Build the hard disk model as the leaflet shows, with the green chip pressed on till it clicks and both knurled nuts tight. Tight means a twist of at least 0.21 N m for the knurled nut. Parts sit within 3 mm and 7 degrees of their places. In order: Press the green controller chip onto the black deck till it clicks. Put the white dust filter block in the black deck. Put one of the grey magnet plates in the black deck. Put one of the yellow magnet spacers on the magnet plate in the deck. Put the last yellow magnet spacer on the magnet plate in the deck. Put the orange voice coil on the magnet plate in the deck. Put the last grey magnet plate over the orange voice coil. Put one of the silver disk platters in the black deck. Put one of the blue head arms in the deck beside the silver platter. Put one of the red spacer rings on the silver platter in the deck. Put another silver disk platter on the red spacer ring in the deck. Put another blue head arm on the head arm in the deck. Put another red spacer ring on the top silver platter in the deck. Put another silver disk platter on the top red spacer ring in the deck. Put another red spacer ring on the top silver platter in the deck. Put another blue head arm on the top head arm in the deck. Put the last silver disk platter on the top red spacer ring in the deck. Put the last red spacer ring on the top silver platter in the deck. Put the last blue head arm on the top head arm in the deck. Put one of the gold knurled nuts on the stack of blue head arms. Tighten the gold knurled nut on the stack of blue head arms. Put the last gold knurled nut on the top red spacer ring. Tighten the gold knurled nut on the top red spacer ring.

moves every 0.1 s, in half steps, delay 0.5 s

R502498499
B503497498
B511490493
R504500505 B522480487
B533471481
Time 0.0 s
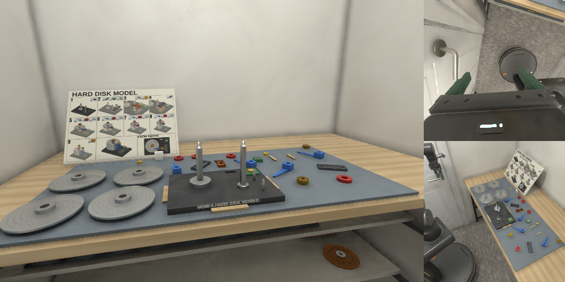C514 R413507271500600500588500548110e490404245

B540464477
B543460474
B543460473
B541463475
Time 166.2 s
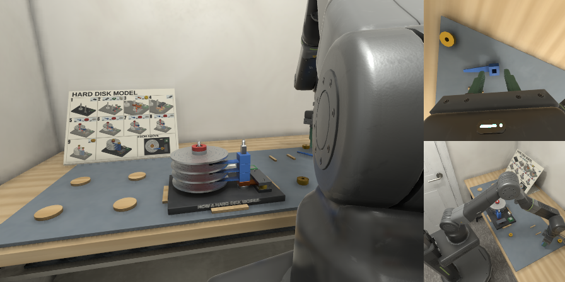C514 R596555434500600500561500421044e561440369

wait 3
R499514498500502500494
R499528498
R499530496500500500500
R499520496
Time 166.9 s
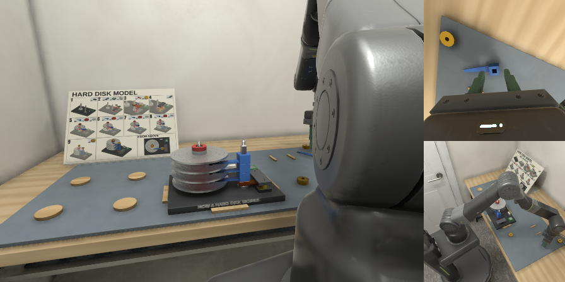C514 R596555434500600500561500421044e560440369

R498510499
hold
hold
hold
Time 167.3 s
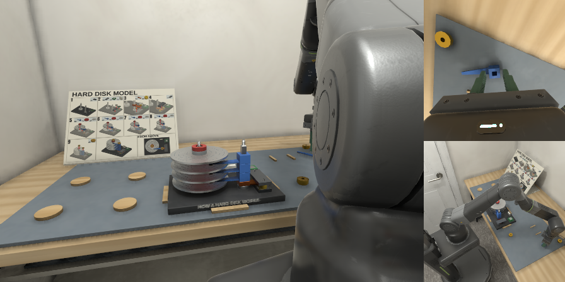C514 R596560434500600500561500420038e561442371

R499498496500500500479
hold
R499498498
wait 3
R497484497
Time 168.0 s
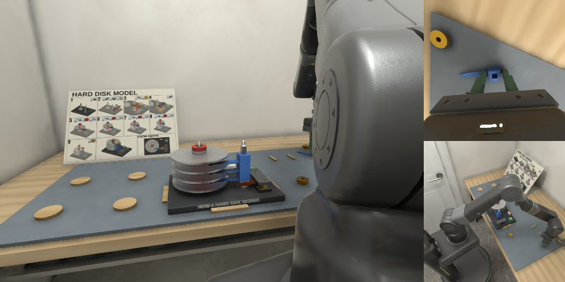C514 R595562434500600500561500421038e561443372

R494462493
R478438481500494500500
R454424463500486500500
R433422446500474500500
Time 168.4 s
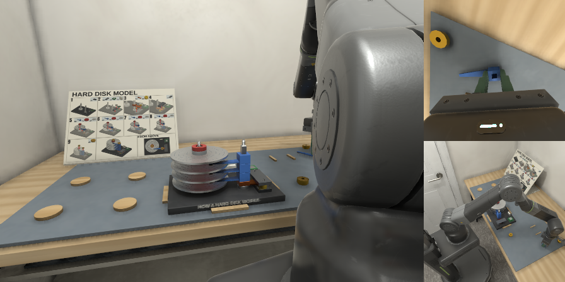C514 R596562434500600500561500421025e561443372

R420430435500462500500
R414440429500454500500
R409450426500452500500
R406456424498452501500
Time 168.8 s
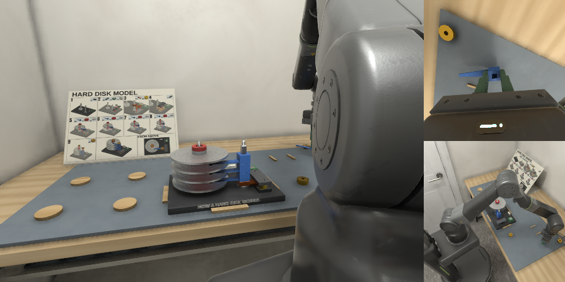C514 R591550430500600500565500424025e557434365

R406460424498452501500
R404464423498452501500
R403468421499452502500
R403472421501452502500
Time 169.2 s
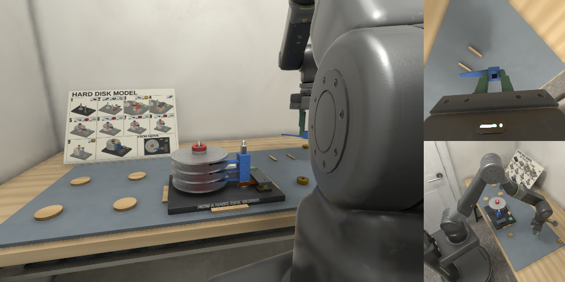C514 R573537415501600501585500448025e546418349

R404476423500452500500
R404478425498458501500
R409482426499466502500
R419488433499476502500
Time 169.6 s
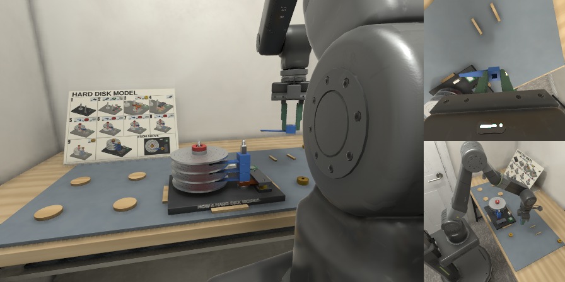C514 R553530398500600500598500481025e537408332

R431494445498486501500
R447502459
R463508473
R479508485501500502500
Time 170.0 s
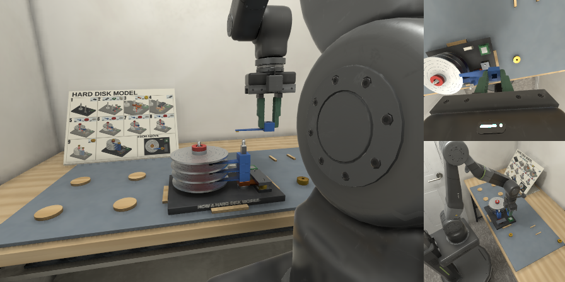C514 R533525382500600500599500512025e531403315

hold
hold
R500500500
hold
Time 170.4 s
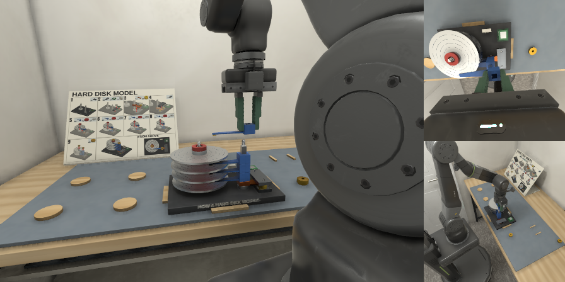C514 R521525372501600500598499518025e529401308

hold
hold
hold
R502500499
hold
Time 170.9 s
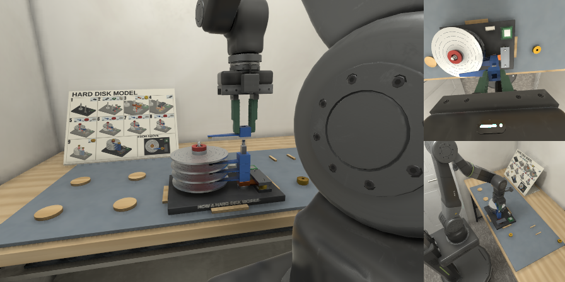C514 R520526372500600500598500518025e529401307

R500500500
hold
R500502500
R500516500
R500532500
R500534500
R500528500
R499526498
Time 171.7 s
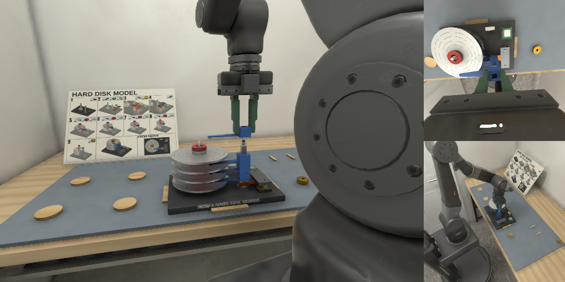C514 R520526372500600500598500518025e529401308

R500528500
R500518500
hold
hold
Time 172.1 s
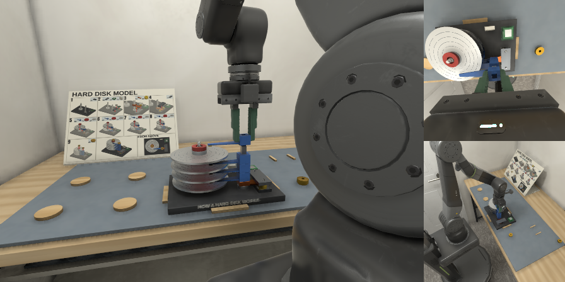C514 R520532372500600500598500518025e527403313

R500500500500502500516
hold
R500500500500500500500
hold
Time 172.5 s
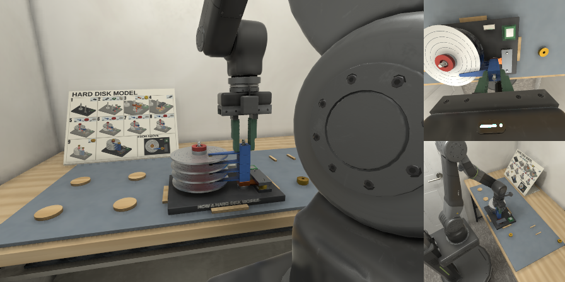C514 R520536372500600500598500518025e525404317

hold
R499500498
R499496498
R501476498
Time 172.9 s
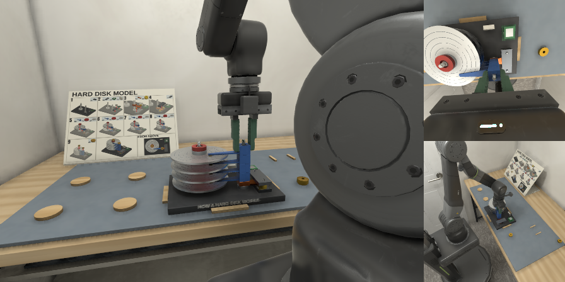C514 R520536372500600500598500517033e525404317

R506456500500498500500
R533450507500484500500
R563460516500468500500
R584498520500452500500
R593538522500442500500
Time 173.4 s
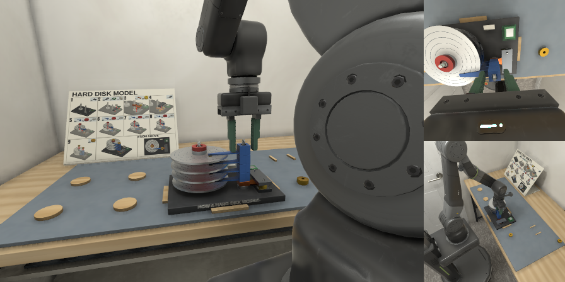C514 R520536372500600500598500518041e526403315

R594566524499438498500
R589574523499436498500
R580576519501440498500
R569574516502448499500
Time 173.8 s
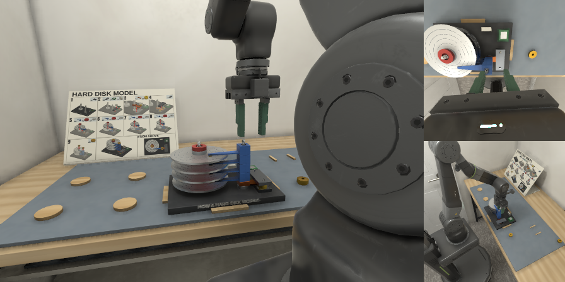C514 R529527375500600500594500534041e531402312

R555566512502464499500
R542556509499480498500
R526542505499490498500
R515530502
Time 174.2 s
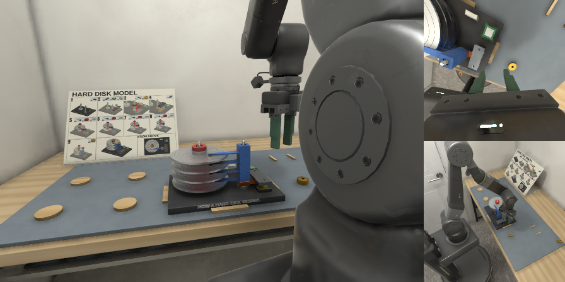C514 R548541380500600499569501572041e536408330

R506514498
R501504498
hold
hold
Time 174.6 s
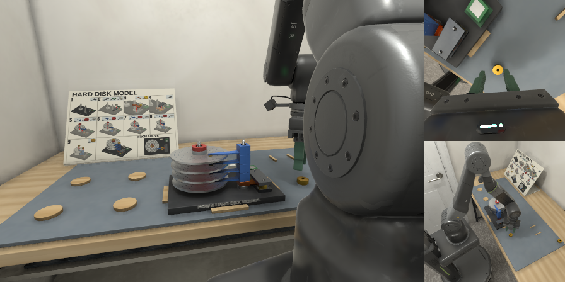C514 R560554383500600499551501586041e541415344

R499512498502500499500
R499526498
R499528498
R499520498
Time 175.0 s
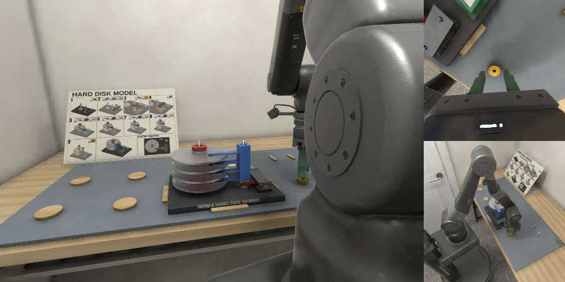C514 R561557383500600500550500587041e542416346

hold
R499502498
hold
hold
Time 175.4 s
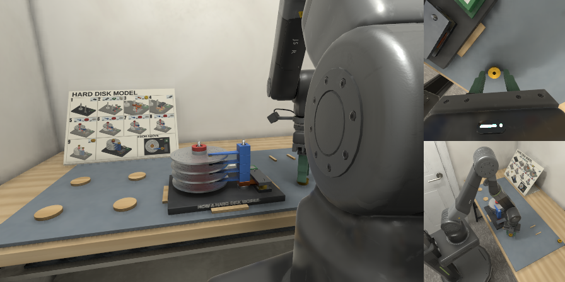C514 R561561383500600500550500587041e542419349

R499498498500500500478
hold
hold
hold
hold
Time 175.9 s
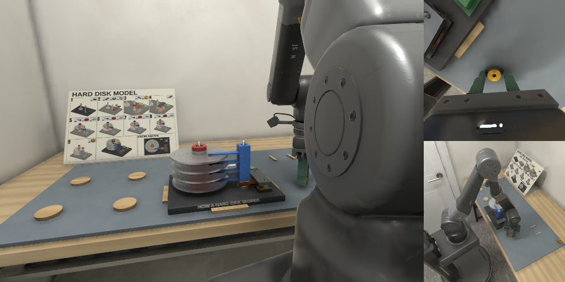C514 R561563383500600500550500587041e542419351

R499500498
R499496498
R499476496
R495452495502496499500
R481436493500474500500
R468430490500450500500
R462436490500436500500
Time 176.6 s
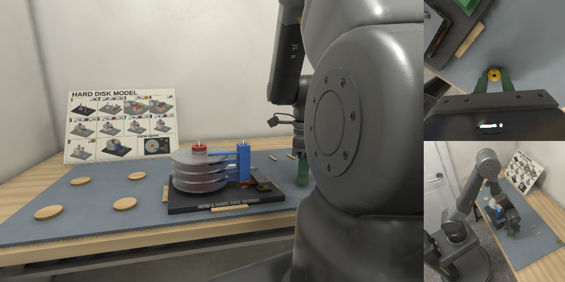C514 R561563383500600500550500587028e542419350

R461448488500428500500
R462456490500424500500
R459458488500424500500
R457458487500426500500
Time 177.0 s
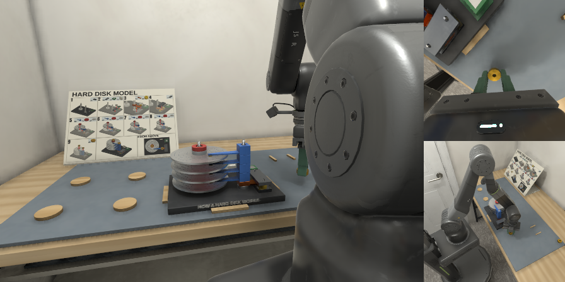C514 R558552382500600500538499592028e539412339

R455460488498426501500
R455462488498424501500
R455464488501424502500
R453466486501424502500
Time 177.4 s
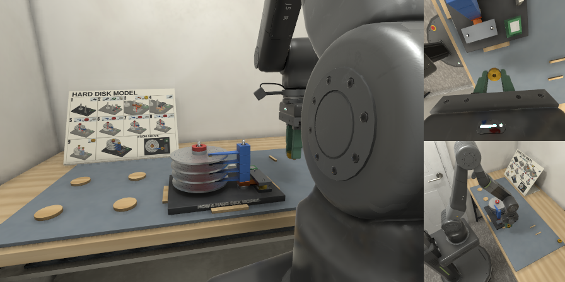C514 R550541380500600501485499599028e535406327

R450468485500426500500
R453472486500430500500
R453476486498436501500
R448482485499450502500
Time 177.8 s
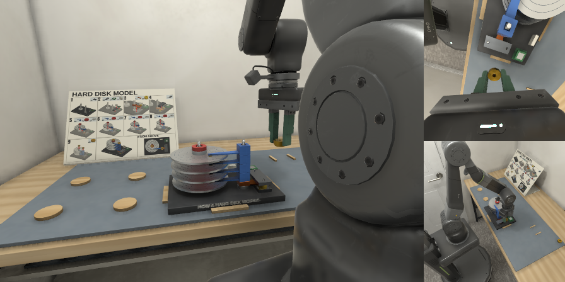C514 R540533378500600500434500575028e533403317

R444490485501466502500
R459504488500482500500
R478516494
R491514498
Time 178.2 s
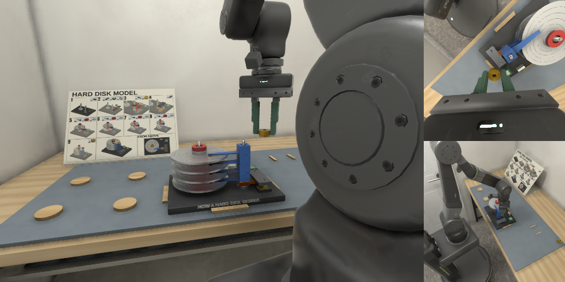C514 R530526374500600500404500530028e531401309

hold
hold
R502498501
R503500503
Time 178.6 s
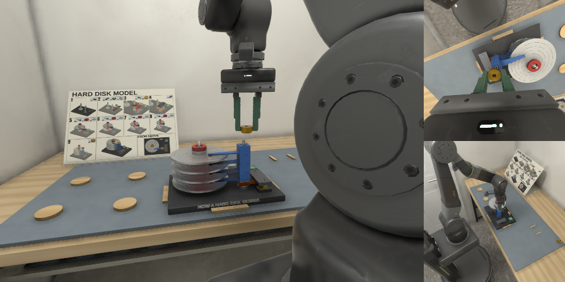C514 R520526372500600500400500508028e529401308

R502508501
R500516500
R499518498
R500514500
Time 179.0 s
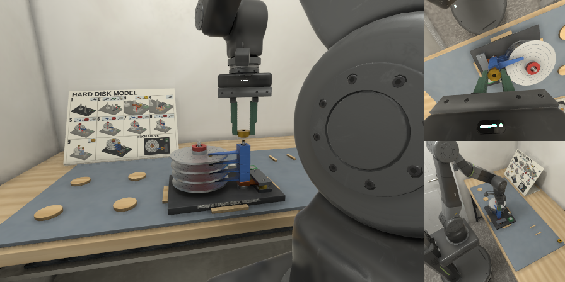C514 R520527372500600500400500508028e529401308

R500508500
R501502498501508502500
R501502498501544502500
R500502500500584500500
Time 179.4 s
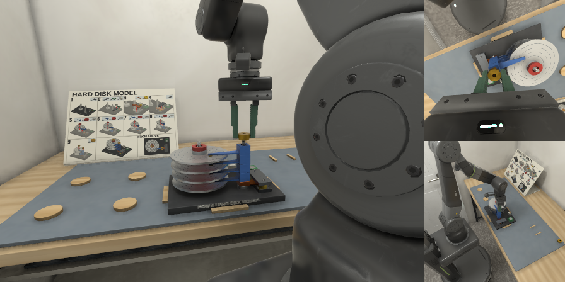C514 R520530372500600500400500508028e528402311

R500502500499602498500
R500502500499606498500
R500502500500606500500
R502502499500608500500
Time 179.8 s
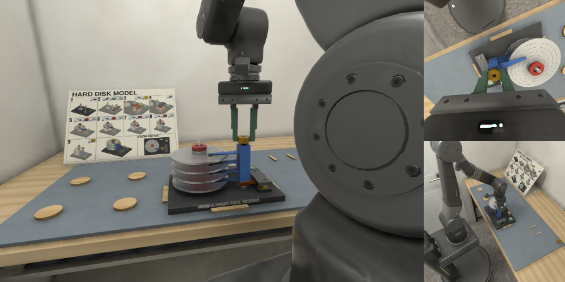C514 R520531372499600500402499522027e527402312

R502502499500608500500
R502502499500608500500
R502502499499606498500
R502502499499606498500
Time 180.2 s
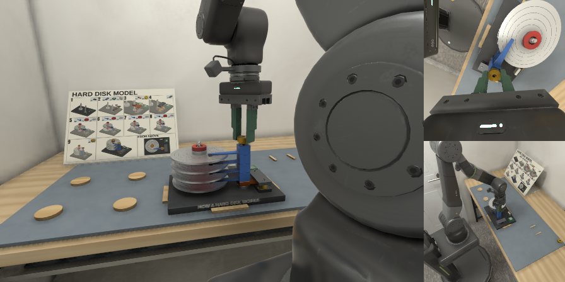C514 R520531372500600501445499584027e527402312

R502502499500608500500
R502502499500608500500
R502502499500608500500
R502502499500608500500
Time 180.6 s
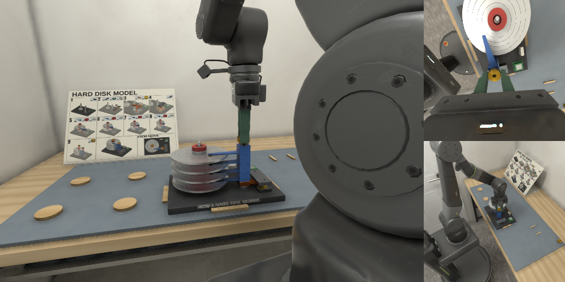C514 R520531372500600501521499598027e527402312

R502502499500606500500
R502502499500606500500
R502502499500608500500
R502502499500608500500
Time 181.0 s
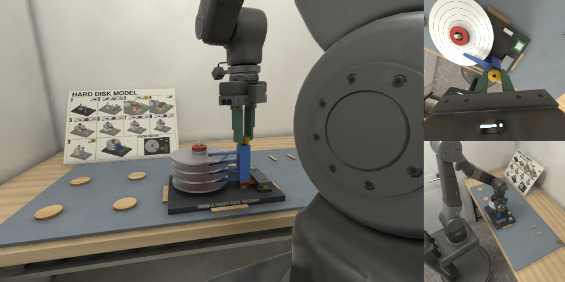C514 R520531372500600500585500553027e527402312

R502502499500608500500
R502502499500608500500
R502502499500608500500
R502500499500606500500
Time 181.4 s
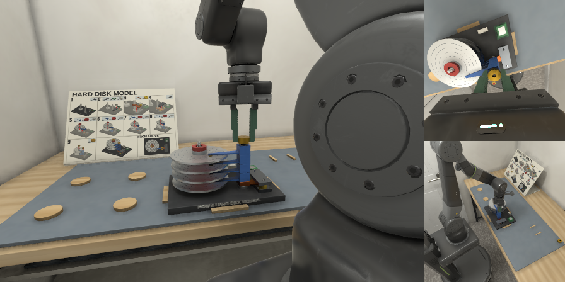C514 R520531372500600500597500477027e527402312

R502500499500606500500
R502502499500608500500
R502502499500608500500
R502502499500608500500
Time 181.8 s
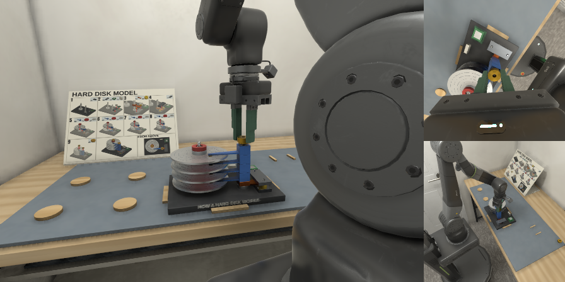C514 R520531372500600500551500414027e527402312

R502502499500608500500
R502502499500600500500
R502502499500562500500
R502500499500522500500
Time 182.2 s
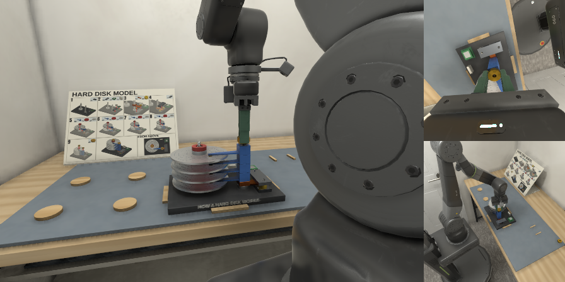C514 R520531372500600500475500403027e527402312

hold
hold
R502502499500502500515
R502502499500502500510
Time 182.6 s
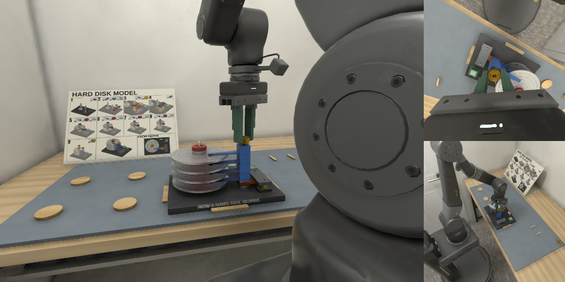C514 R520531372499600500421499439027e527402312

hold
hold
hold
R499498498
R499498498500476500500
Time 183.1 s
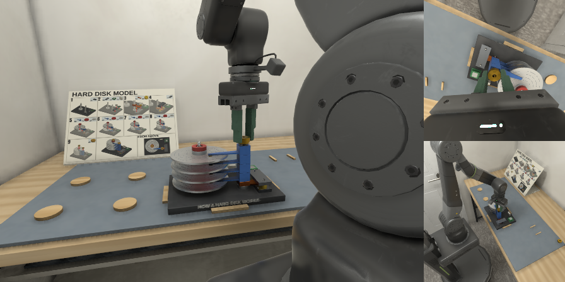C514 R520531372499600500419499441027e527402312

R499498498500434500500
R500500500500406500500
R500500500500396500500
R500500500500394500500
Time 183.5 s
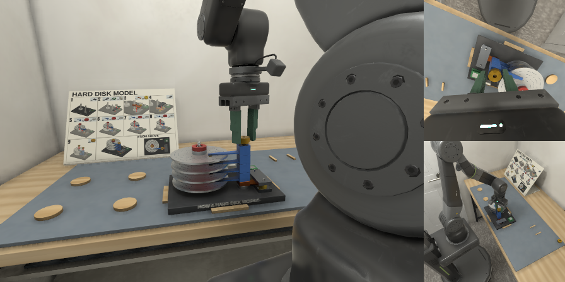C514 R520531372499600500419499441037e527402312

R499498498500396500500
R501498498500396500500
R502500499500396500500
R500500500500396500500
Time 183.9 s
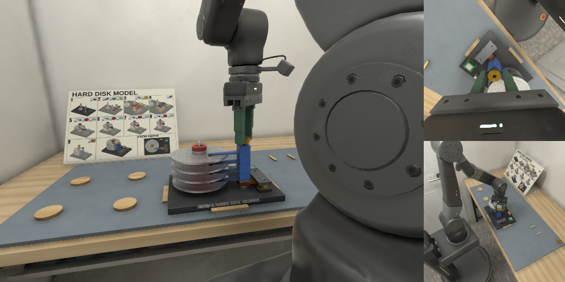C514 R520531372500600500468499405037e527402313

R500500500500396500500
R499498498500396500500
R501500498500396500500
R502500499500394500500
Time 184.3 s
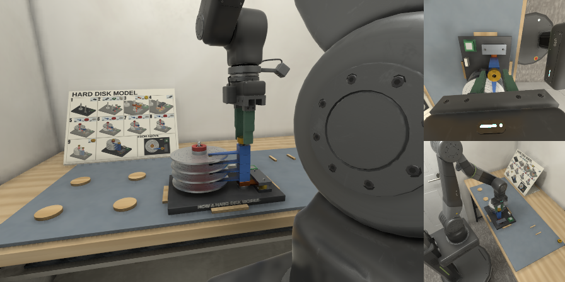C514 R520531372500600500545500410037e527402312

R500500500498394501500
R500498500500396500500
R500498500500396500500
R499500498500396500500
